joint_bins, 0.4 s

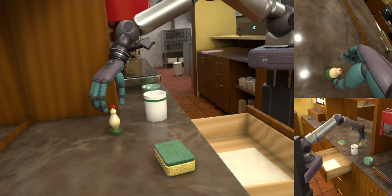R joints 33 66 6 46 22 38 -47, 727 -318 1013, 0 0 -100, 100 0 0, 57, tips 15 11 125, 21 83 125, 4 82 125, -12 82 122, -27 82 111. Torso joints 798. Camera 1152 194 1208, -72 -63 -27, -64 77 -9

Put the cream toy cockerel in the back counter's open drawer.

130 142 132 125 129 118 121 140 128 126 128 128 127 129 128 128 128 128 128 128 128 129 128 128
